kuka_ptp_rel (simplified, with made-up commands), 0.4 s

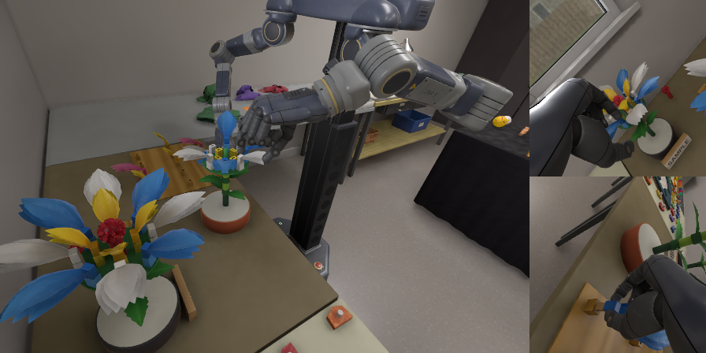R joints 60 62 -132 100 60 -19 -43, 366 -100 61, 31 0 -95, 1 100 0, 3, tips 15 32 124, 16 58 125, 7 44 71, -10 40 63, -21 39 57. L joints 87 83 -77 92 107 -51 -28, 523 379 405, 31 -15 -94, -84 41 -35, 19, tips 15 -23 125, 15 -71 126, 7 -44 75, -10 -40 66, -21 -39 59. Torso joints 718. Base. Camera 737 711 625, -48 -67 -57, -84 53 9

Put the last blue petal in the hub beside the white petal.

R: PTP_REL {A1 -2.50, A2 4.97, A3 8.10, A4 2.90, A5 3.80, A6 -5.48, A7 3.89}
R: GRIP(0.0)
R: SET_thumb({thumb_x 0.1, thumb_y -1.0, thumb_z 0.5})
R: SET_middle({middle_x 0.1, middle_y 0.1, middle_z -2.7})
R: SET_ring({ring_x 0.1, ring_y -0.1, ring_z -2.7})
R: SET_little({little_x -0.5, little_y 0.0, little_z -2.2})
L: PTP_REL {A1 -0.16, A2 -0.01, A3 -0.04, A4 -0.19, A5 -0.01, A6 0.01, A7 -0.04}
L: GRIP(18.7)
